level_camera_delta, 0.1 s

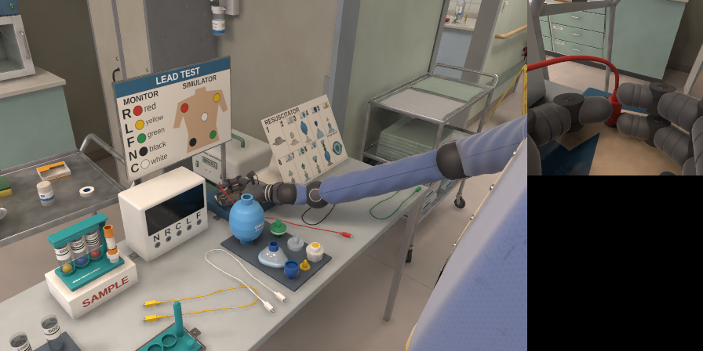R -132 799 1253, -89 23 40, 40 -4 92, 3, tips 0 -14 159, 15 11 160, -15 13 161. Base. Camera 862, 1 50 86, 100 -2 0

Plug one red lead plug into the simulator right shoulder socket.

R499502500500500499499t500498500i500500500
